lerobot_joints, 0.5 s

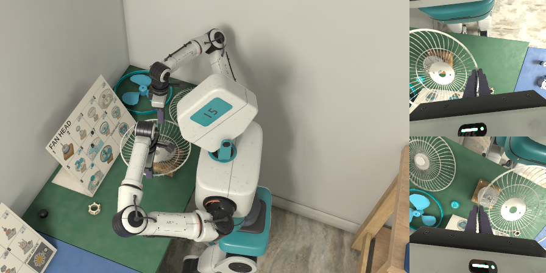R joints 145 50 -113 116 129 -94 57, 339 -211 225, 0 2 -100, -6 100 2, 7. L joints 119 24 -81 108 -58 100 -87, 323 55 225, 0 -1 -100, -6 100 -1, 6. Torso joints 302. Base. Camera 46 929 1622, 6 -61 -79, -99 -16 5
{"right_j1.pos": 145.1, "right_j2.pos": 50.3, "right_j3.pos": -113.3, "right_j4.pos": 116.4, "right_j5.pos": 129.4, "right_j6.pos": -93.7, "right_j7.pos": 57.3, "right_grip.pos": 5, "left_j1.pos": 118.6, "left_j2.pos": 24.0, "left_j3.pos": -80.6, "left_j4.pos": 108.3, "left_j5.pos": -57.9, "left_j6.pos": 100.1, "left_j7.pos": -87.1, "left_grip.pos": 5, "t1.pos": 302.1, "forward.pos": 0.0, "left.pos": 0.0, "turn_left.pos": 0.0}

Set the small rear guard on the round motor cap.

{"right_j1.pos": 147.8, "right_j2.pos": 64.4, "right_j3.pos": -116.1, "right_j4.pos": 118.7, "right_j5.pos": 123.3, "right_j6.pos": -102.9, "right_j7.pos": 49.1, "right_grip.pos": 0, "left_j1.pos": 119.4, "left_j2.pos": 9.3, "left_j3.pos": -82.0, "left_j4.pos": 99.8, "left_j5.pos": -59.0, "left_j6.pos": 96.7, "left_j7.pos": -82.1, "left_grip.pos": 0, "t1.pos": 302.8, "forward.pos": -0.1, "left.pos": 0.0, "turn_left.pos": 0.0}
